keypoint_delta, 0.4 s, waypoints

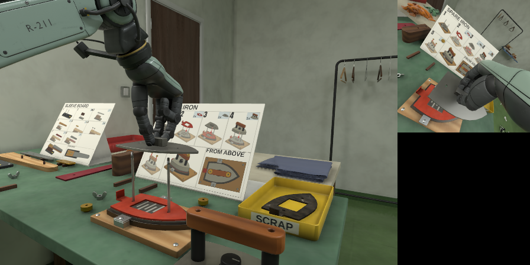R -94 73 543, 1 100 0, 55 0 84, 10, tips 20 40 148, 30 70 150, 8 70 150, -13 52 67. Base. Camera 1108, 0 12 99, 100 0 0

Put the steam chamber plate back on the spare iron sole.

R481509509504500510492500493t502522492i498488496m500488495r500499500 B500500500
